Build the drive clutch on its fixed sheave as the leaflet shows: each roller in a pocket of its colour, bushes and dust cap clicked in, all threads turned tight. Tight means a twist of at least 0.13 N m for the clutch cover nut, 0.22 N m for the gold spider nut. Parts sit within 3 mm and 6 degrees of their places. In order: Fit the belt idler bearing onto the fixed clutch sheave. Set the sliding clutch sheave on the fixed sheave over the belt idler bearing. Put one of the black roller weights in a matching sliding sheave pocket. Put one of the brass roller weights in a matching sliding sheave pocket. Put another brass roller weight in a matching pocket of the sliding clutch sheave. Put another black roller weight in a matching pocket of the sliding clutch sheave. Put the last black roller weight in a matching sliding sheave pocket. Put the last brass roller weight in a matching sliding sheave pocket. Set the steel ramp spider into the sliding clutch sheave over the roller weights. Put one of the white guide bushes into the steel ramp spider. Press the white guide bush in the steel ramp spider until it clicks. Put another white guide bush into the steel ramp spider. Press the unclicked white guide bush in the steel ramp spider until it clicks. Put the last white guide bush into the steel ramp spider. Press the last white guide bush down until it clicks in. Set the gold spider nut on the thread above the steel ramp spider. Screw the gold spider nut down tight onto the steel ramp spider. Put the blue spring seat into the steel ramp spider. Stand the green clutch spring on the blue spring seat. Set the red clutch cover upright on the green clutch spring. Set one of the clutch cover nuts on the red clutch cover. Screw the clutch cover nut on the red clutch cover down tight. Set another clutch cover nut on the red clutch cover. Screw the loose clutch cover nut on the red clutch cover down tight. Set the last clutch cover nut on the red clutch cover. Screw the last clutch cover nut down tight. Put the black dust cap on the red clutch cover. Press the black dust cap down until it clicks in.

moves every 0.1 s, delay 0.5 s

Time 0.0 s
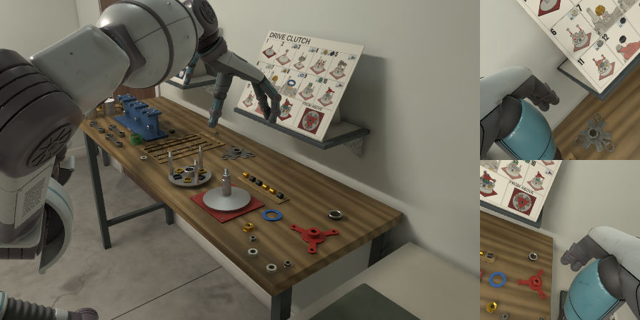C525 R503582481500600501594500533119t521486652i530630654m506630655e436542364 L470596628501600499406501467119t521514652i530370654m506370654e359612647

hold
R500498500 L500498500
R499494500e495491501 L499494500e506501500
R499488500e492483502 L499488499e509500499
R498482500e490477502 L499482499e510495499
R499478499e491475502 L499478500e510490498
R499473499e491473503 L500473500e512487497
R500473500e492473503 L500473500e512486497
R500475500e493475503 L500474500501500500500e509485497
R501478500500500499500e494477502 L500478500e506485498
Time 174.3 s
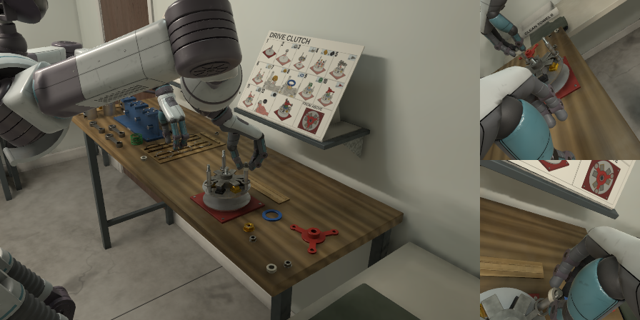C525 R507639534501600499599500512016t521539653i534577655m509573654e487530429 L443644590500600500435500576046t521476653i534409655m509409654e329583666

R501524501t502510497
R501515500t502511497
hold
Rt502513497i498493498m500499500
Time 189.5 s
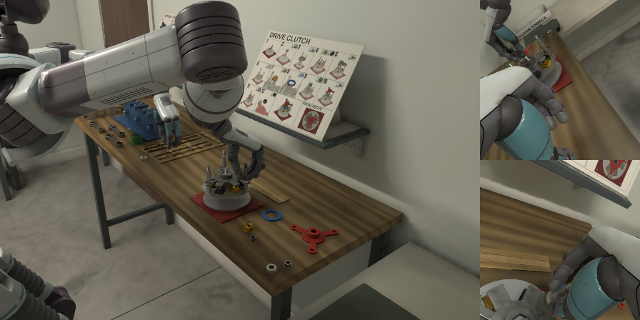C525 R507643535501600500599499513008t521542654i534571654m508569652e489531432 L432646600501600500443501582035t521470653i534415655m509415654e318585666

R511492461500481500500t501495500m500507501 L469506528500509501500t500502501m500498501e472499496
R509498462500480500500 L475505522500507501500m500498501e479498496
R507501464500481500500m500501501e472549436 L482505517500505501500
R507502467500481500500e472557444 L491502509
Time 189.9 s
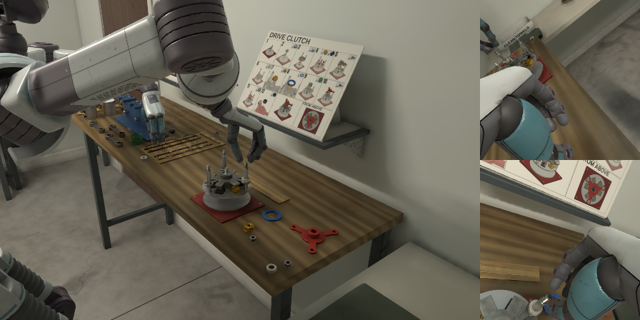C525 R508630529501600499598499521018t521538653i534576654m509575653e482528417 L419648612501600499453501588029t522466652i533418654m509417654e302585665

R507507467500481501500t500501500 L496504503
R508507467500480501500
R507508467499480500500
R506508468499480500500
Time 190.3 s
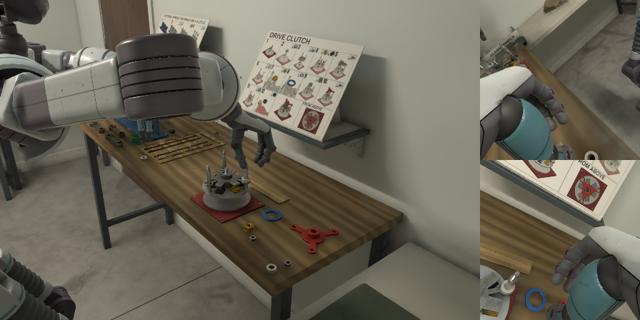C525 R512628513501600500588499547029t521533653i534582654m509582654e471544390 L409649621502600499462501592032t521468653i533416654m509415655e292584664

R506507469499481500500
R506508468499481500500
R506507468499480500500
R506507467499480500500
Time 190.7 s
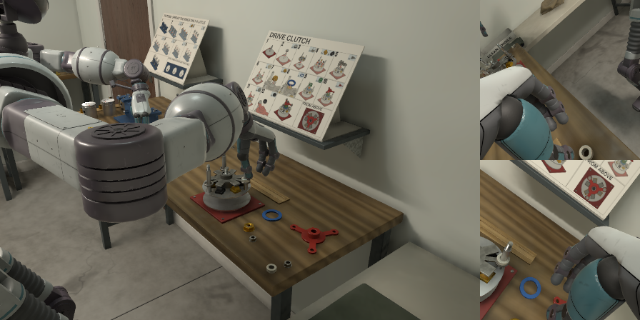C525 R514630500501600500572500569028t521533653i534582654m509582654e459574372 L407650622501600499462501593033t521468653i533416654m509415655e291584663

R507507467499481500500 L500500500
R506508467499481501500
R506507467498480501500
R507506468498480500500
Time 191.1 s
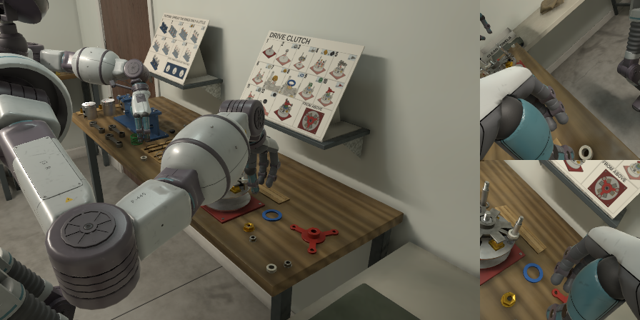C525 R517633485501600501547499588028t521534653i534582654m509582654e449600367 L407650622501600499462501593033t521468653i533416654m509415655e291584663

R507506468498481500500
R507507468499481501500
R506506469499482501500
R505505475498485501500
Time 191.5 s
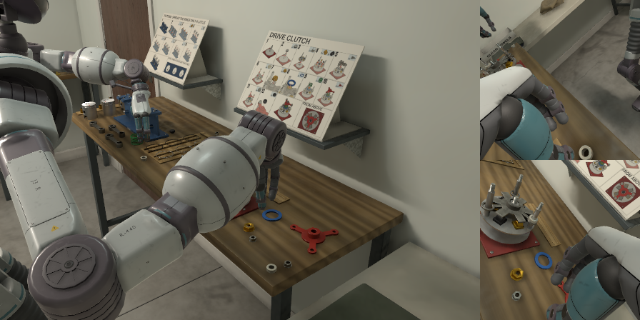C525 R519636474501600501525499597028t521534653i534582654m509582654e443609366 L407650622500600499462501593033t521468653i533416654m509415655e291584663

R504503482498489500500
R503501491
R501500497
hold
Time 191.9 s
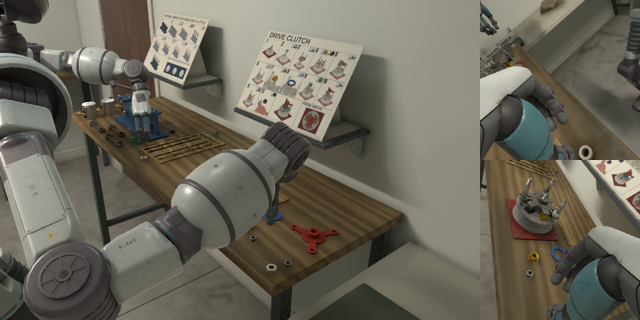C525 R521639461500600502498498600028t521534653i534582654m509582654e442612366 L407650622500600499462501593033t521468653i533416654m509415655e291584663

hold
L499510500
L499520501
L497532501
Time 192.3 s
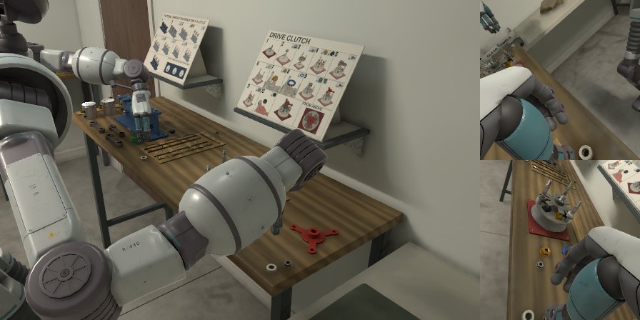C525 R523639456501600501488499599028t521534653i534582654m509582654e442611366 L407650622500600499462501593033t521468653i533416654m509415655e291584663

L497536501
L497536501
L499530500500501500500e504507500
L500523500
